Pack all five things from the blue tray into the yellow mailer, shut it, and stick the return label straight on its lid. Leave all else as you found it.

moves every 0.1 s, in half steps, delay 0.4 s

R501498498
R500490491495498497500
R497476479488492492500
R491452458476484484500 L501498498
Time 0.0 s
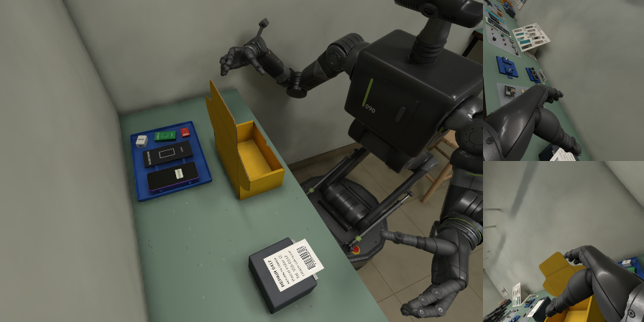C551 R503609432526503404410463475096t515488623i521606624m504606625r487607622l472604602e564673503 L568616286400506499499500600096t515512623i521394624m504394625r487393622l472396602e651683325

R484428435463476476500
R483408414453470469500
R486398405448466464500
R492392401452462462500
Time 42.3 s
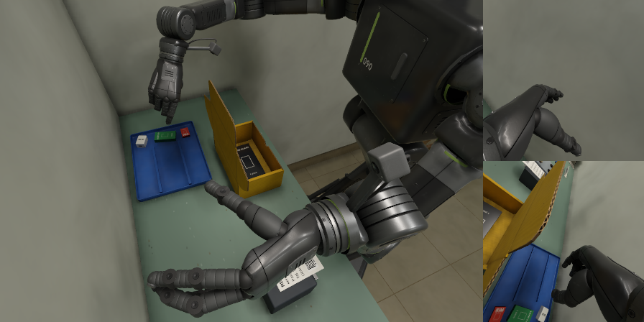C551 R447623393469595508502509400032t515514624i515579625m506544575r490540566l478539559e507579472 L487568282407506536536500593096t515512623i521394624m504394625r487393622l472396602e571635310

R464594576492492494500
R477576571492492494500
R487554556492494494500
R494530535
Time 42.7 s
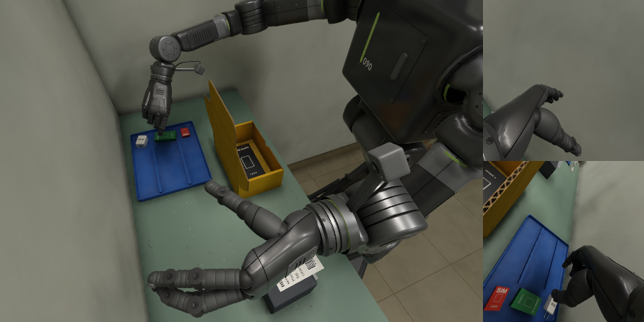C551 R435644404470595503508506400032t515514624i515579625m506544575r490540566l478539559e509588468 L487568282407506536536500593096t515512623i521394624m504394625r487393622l472396602e571635310

R499512515
hold
hold
hold
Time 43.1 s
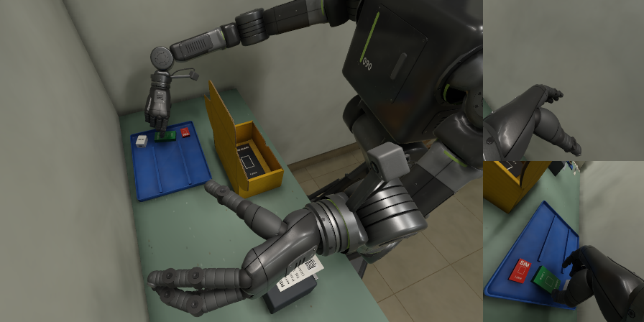C551 R432656415474597497512500401032t515514624i515579625m506544575r490540566l478539559e509593465 L486568282407506536536500593096t515512623i521394624m504394625r487393622l472396602e571635310

hold
hold
hold
hold
R503496499
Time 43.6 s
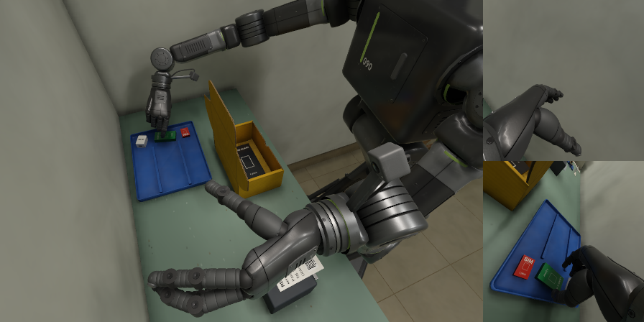C551 R431657416474597497512500401032t515514624i515579625m506544575r490540566l478539559e509593464 L487568282407506536537500593096t515512623i521394624m504394625r487393622l472396602e571635310

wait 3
R503504499
R501512498
R501522498
R502526501
R502528501
R503524499
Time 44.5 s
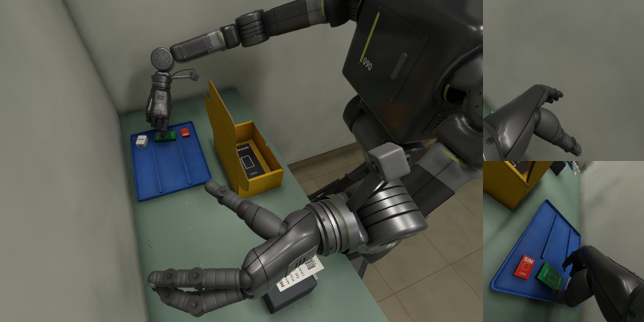C551 R432658416474597497512500401032t515514624i515579625m506544575r490540566l478539559e509593464 L487568282407506536536500593096t515512623i521394624m504394625r487393622l472396602e571635310

R503518499
R503514499
hold
hold
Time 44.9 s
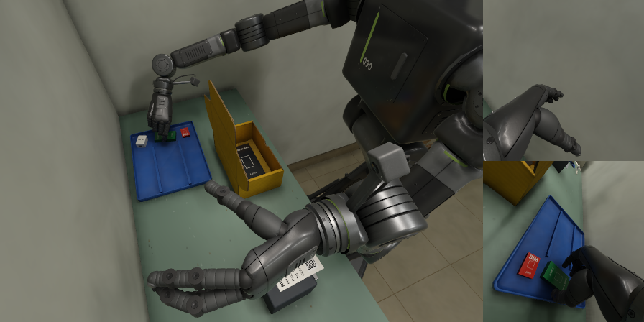C551 R431663416474597497512500401032t515514624i515579625m506544575r490540566l478539559e509595461 L487568282407506536536500593096t515512623i521394624m504394625r487393622l472396602e571635310

hold
Rt500505500i500495500
hold
hold
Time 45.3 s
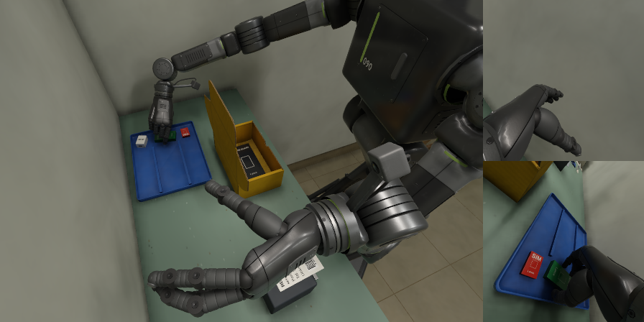C551 R431665416474596497512500401032t515514624i515579625m506544575r490540566l478539559e509597459 L487568282407506536536500593096t515512623i521394624m504394625r487393622l472396602e571635310

Rt500504500i500495500
Rt500504500i500495500
Rt500504500i500495500
Rt500504500i500494500
Rt500501500i500498500
Rt501505499i501494499m500500499r500500499
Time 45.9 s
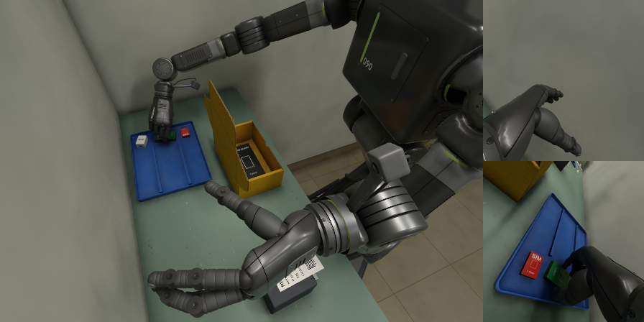C551 R431665416474597497512500401026t515519624i515575625m506544574r490540566l478539559e509597459 L487568282407506536536500593096t515512623i521394624m504394625r487393622l472396602e571635310

Rt501510498i501490498m500500497r500500497l501501498
Rt501512497i502487497
Rm500500497r500500497l501501497
Rt501512498i502486497m500500497r500500497
Rm500500497l500500498
Rm500500497r500500497l500500498
hold
Rm500500497r500500497l500501498
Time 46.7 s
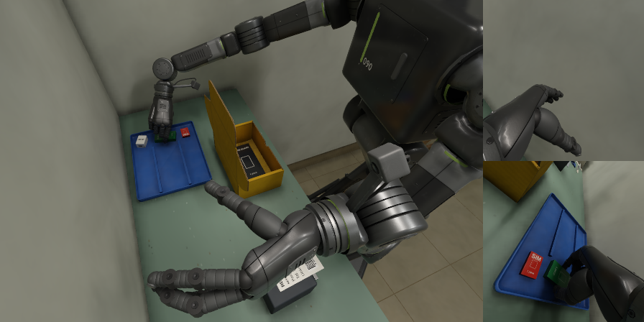C551 R431665416474597497512500401021t515522624i515572625m506544571r490540563l479540557e509597459 L487568282407506536536500593096t515512623i521394624m504394625r487393622l472396602e571635310

hold
R502494501m500500497r500501498l500501498
R502484501
R503464499500498500500t501510498i501489498m500501497r499501499l500501498e498482519
R503442495499496502500t500507499i500493499r499501499e498474528
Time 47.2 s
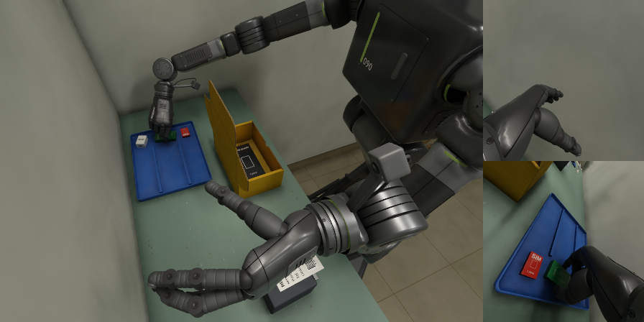C551 R431665416474596497512500401021t515522624i515572625m506544567r491540559l479540554e509597459 L487568282407506536536500593096t515512623i521394624m504394625r487393622l472396602e571635310

R508418484499488506500t500505499i500495499m501500500r499502500l501500500e497468534
R515402469502480510500i500494499m500500502r500501501l500499501e500468533
R524390454504472515500m500499503l500499502e496460531
R535382446506466516500r500500501
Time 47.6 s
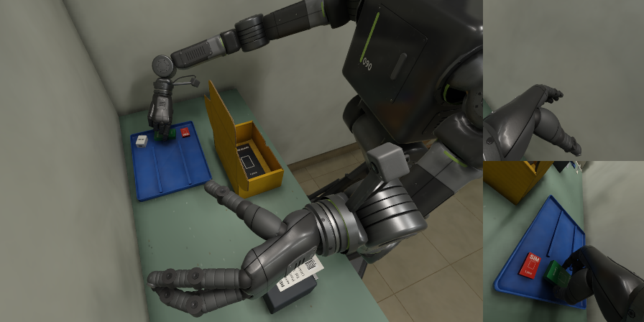C551 R432662416474597497512500401021t515522624i515572625m506545563r490541557l478541552e509596461 L486568282407506536537500593096t515512623i521394624m504394625r487393622l472396602e571635310

R545378444504468515500
R551380449506472512500t500507499
R559380455507476508500t500508499i501492499
R567380457508478506500t500509498i501491498m500501499r500500499l501501499e493448514
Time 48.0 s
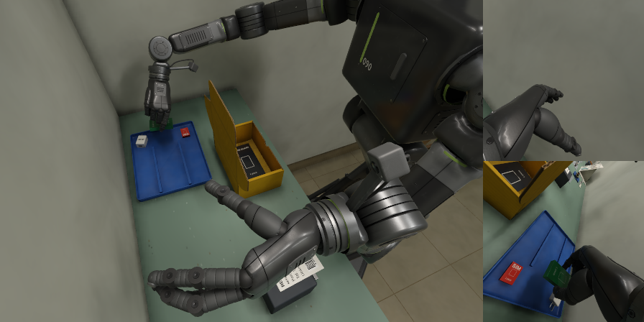C551 R435640408466594494529504404022t515521624i515572625m506544566r490542558l478541553e508587469 L487568282407506536537500593096t515512623i521394624m504394625r487393622l472396602e571635310

R574386460507484503500t501510498i502490498m500501498r500501498
R580390463508486502500t501512498i502488498l500501498
R586394463506490501500t501513498i502488498m500500498
R591400466507490499500r500500499
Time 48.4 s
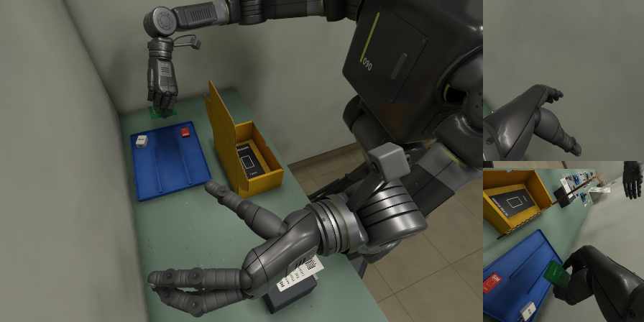C551 R444620400461592492543510410022t515521624i515572625m506544566r490542558l478541553e508581472 L487568282407506536537500593096t515512623i521394624m504394625r487393622l472396602e571635310

R602414467505492498500i501487497
R609426466504492497500e498462504
R618446466502494496500t501510498i501489498
R625466465502494496500t501512498i502488498
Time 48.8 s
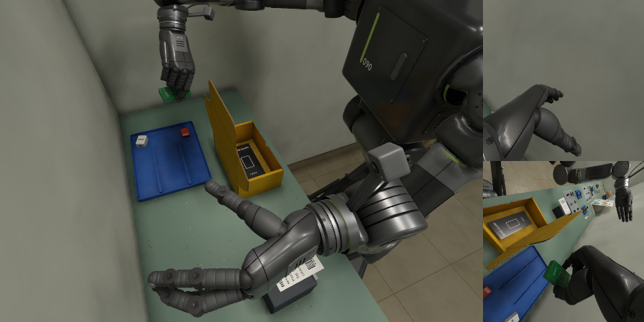C551 R459599392460591493550515415021t515522624i515572626m506545563r490543557l478542551e507571474 L487568282407506536537500593096t515512623i521394624m504394625r487393622l472396602e571635310

R624502464499494497500
R619534464495494496500i502487497
R601568469494494495500t501511498i501488498
R586590472494494495500t501512497i501487497
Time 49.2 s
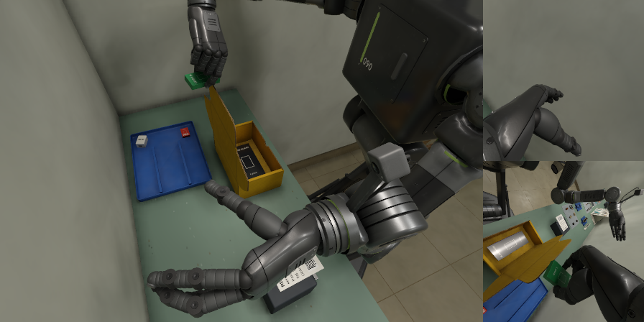C551 R480586386462592494555517418021t515522624i515572625m506545563r490543556l478542551e506564474 L487568282407506536536500593096t515512623i521394624m504394625r487393622l472396602e571635310

R567610476492496494500e513558506
R550622479492500494500t500511498i501489498
R531630486494504490500t500512498
R516630490494504488500i502488497
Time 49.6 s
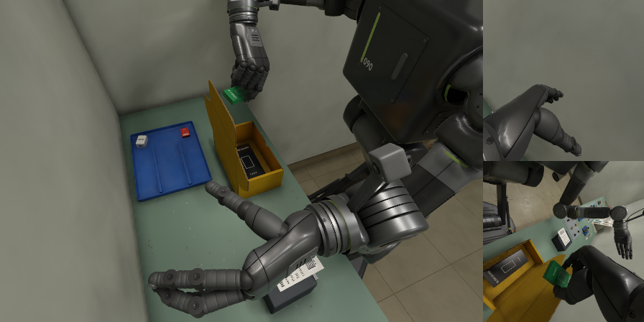C551 R502594379464593490558514420021t515522625i515571626m506545563r490543556l478542551e506567474 L487568282407506536537500593096t515512623i521394624m504394625r487393622l472396602e571635310

R503630495495508487500t501513497
R494620499496510485500
R490594502498510486500
R490564502498506490500
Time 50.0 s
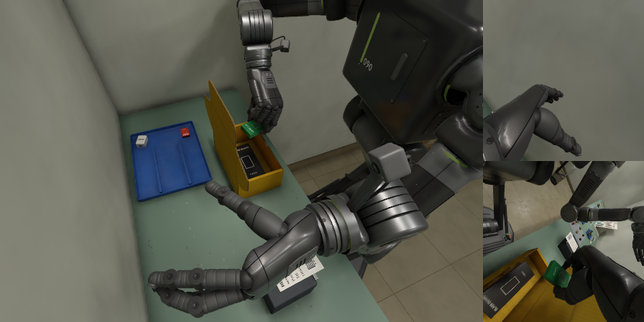C551 R511618375469594486558508419021t515522624i515572626m506545563r490543556l478542551e509580475 L487568282407506536537500593096t515512623i521394624m504394625r487393622l472396602e571635310

R496530500500504496500
Rt501508499i500491499
Rt501505499i499494499m500500501
Ri500494499m500500502r500500501l501499501
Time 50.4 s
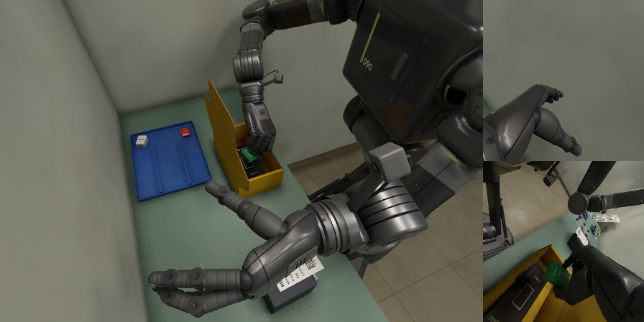C551 R510640375477596486554501416021t515522624i516572625m506545563r490543556l478542551e515592476 L487568282407506536537500593096t515512623i521394624m504394625r487393622l472396602e571635310

Rr500499502l501499502
R500504500500504500500m500500502
R500518500500512500500
R503540499500520500500
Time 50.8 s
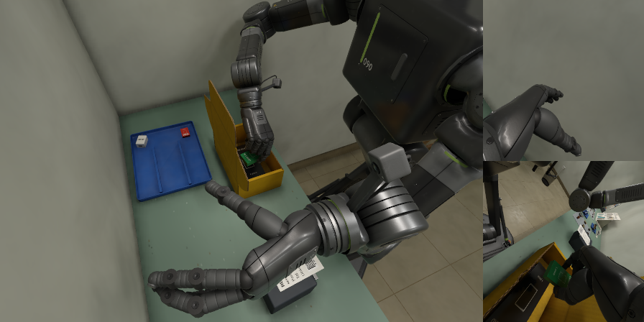C551 R510643374478597486553500415022t515521624i515572625m506545564r490543556l478542551e516594476 L487568282407506536536500593096t515512623i521394624m504394625r487393622l472396602e571635310

R503562499500526500500
R503572499499524502500
R502572501e517528497
R502556501t501508499i501493499
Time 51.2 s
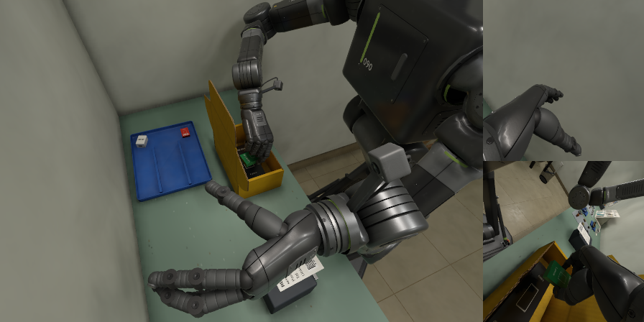C551 R509645374477597488549500413022t515521624i515572625m506545566r490542558l479541553e516594476 L487568282407506536536500593096t515512623i521394624m504394625r487393622l472396602e571635310

R500534500500500500500t501506499i501495499
R500516500r500500501
Rt500506499l500500501
Ri500494499
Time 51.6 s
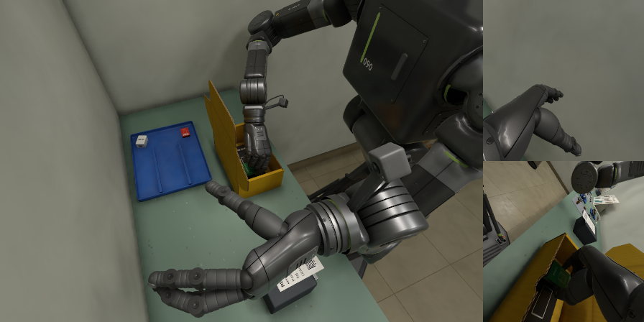C551 R510660374476596490537500407022t515521624i515572625m506545566r490542558l479541553e520601476 L487568282407506536536500593096t515512623i521394624m504394625r487393622l472396602e571635310

hold
hold
hold
hold
R500500500
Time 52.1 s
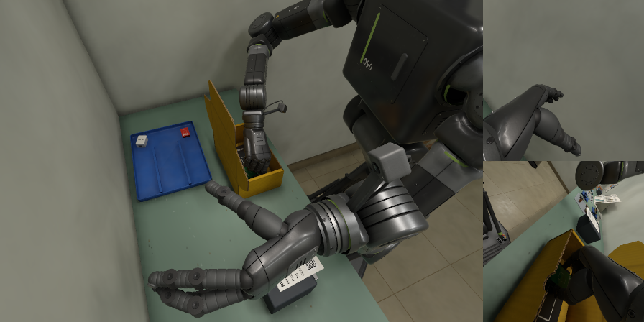C551 R509662374476597490537500407022t515521624i515572625m506545566r490542559l478541554e521602476 L487568282407506536536500593096t515512623i521394624m504394625r487393622l472396602e571635310

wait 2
Rt500503500i500497500
Rt500501500i500500501
Rt500499500i500501500
Rt500498500i500502500
Rt500498500i500503500
Rt500497500i500503500
Rt500493500i500508500m500499503r500500502l500500502
Rt500494500i500509500m500499505r500498503l501498503
Rt500496500i501508499m500500506r500498504
Ri501505499m500500505r500499504l501499503
Ri501500500m500500504r500500502
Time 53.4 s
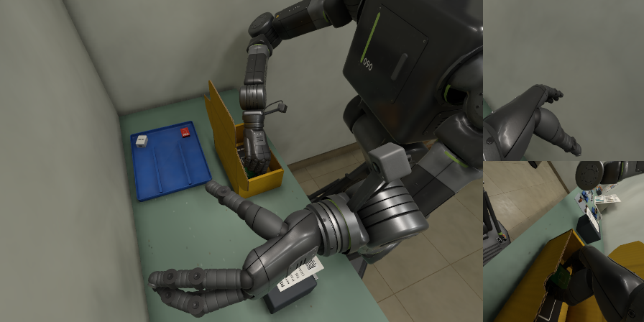C551 R509662374476597490537500407028t515517624i514576626m506544566r490542560l478541554e521602476 L487568282407506536536500593096t515512623i521394624m504394625r487393622l472396602e571635310

Ri500498500r500500502l500500502
Ri500497500r500500502l500500502
Rt501500500
R500496500
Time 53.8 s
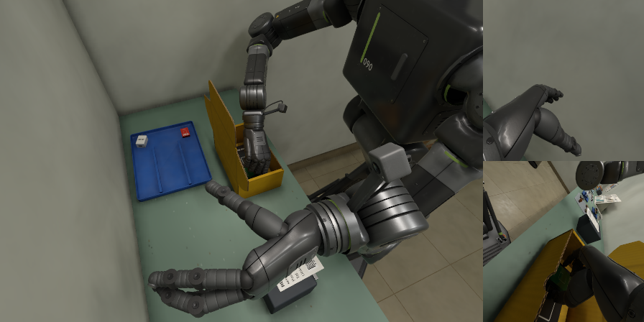C551 R509662374476597490537500407035t515513624i515583625m506544572r490540564l479539558e521602476 L487568282407506536536500593096t515512623i521394624m504394625r487393622l472396602e571635310

R502492501
R502478501
R502460501
R497436501500494500500
R497416501500484500500
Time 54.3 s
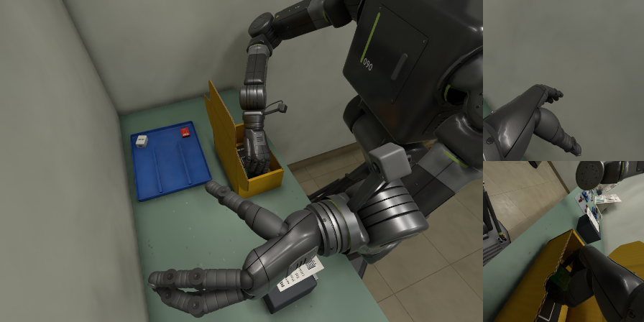C551 R509662374476597491537500407034t515513624i515581625m506544574r490540566l479539560e521602476 L487568282407506536536500593096t515512623i521394624m504394625r487393622l472396602e571635310

R495400502503478504500
R492388503506478505500
R487378505508484506500
R480372506508492506500
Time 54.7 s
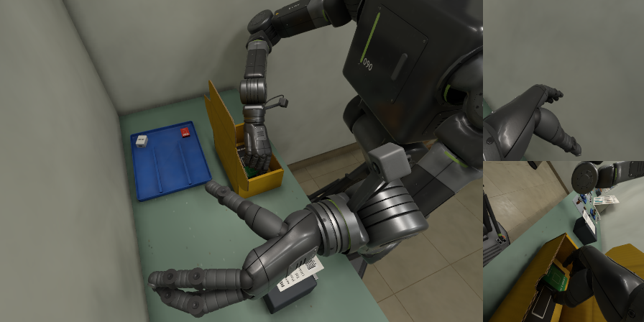C551 R509655375476597490538500408034t515513624i515581625m506544574r490540566l479539560e519600477 L487568282407506536537500593096t515512623i521394624m504394625r487393622l472396602e571635310

R474370508508498506500
R469368510506502505500
R461372512505504504500e477430491
R451376514502506501500e483432494
